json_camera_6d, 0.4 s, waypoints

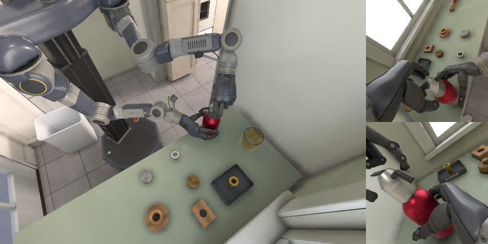R 123 4 760, 91 -13 40, 33 80 -50, 96, tips 15 -11 123, 21 102 125, 4 105 125, -13 103 122, -27 100 105. L 129 -59 664, 1 53 85, 12 -84 53, 65, tips 17 -7 124, 23 -87 125, 6 -87 125, -10 -42 61, -21 -39 55. Camera 736, -1 -53 -85
{"right": {"position": [0.123, 0.004, 0.760], "rotation": [0.255, -0.583, -0.771, 0.331, 0.802, -0.497], "gripper": 0.096, "thumb": [0.015, -0.011, 0.123], "index": [0.021, 0.102, 0.125], "middle": [0.004, 0.105, 0.125], "ring": [-0.013, 0.103, 0.122], "little": [-0.027, 0.100, 0.105]}, "left": {"position": [0.129, -0.059, 0.664], "rotation": [-0.993, -0.095, 0.068, 0.116, -0.842, 0.526], "gripper": 0.065, "thumb": [0.017, -0.007, 0.124], "index": [0.023, -0.087, 0.125], "middle": [0.006, -0.087, 0.125], "ring": [-0.010, -0.042, 0.061], "little": [-0.021, -0.039, 0.055]}}

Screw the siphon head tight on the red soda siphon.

{"right": {"position": [0.057, 0.012, 0.732], "rotation": [0.254, -0.591, -0.766, 0.331, 0.797, -0.505], "gripper": 0.096, "thumb": [0.015, -0.009, 0.124], "index": [0.021, 0.102, 0.125], "middle": [0.004, 0.102, 0.125], "ring": [-0.013, 0.103, 0.122], "little": [-0.027, 0.102, 0.104]}, "left": {"position": [0.128, -0.087, 0.619], "rotation": [-1.000, -0.012, 0.014, 0.017, -0.848, 0.529], "gripper": 0.065, "thumb": [0.016, -0.007, 0.124], "index": [0.023, -0.088, 0.125], "middle": [0.006, -0.087, 0.125], "ring": [-0.010, -0.041, 0.065], "little": [-0.021, -0.039, 0.058]}}
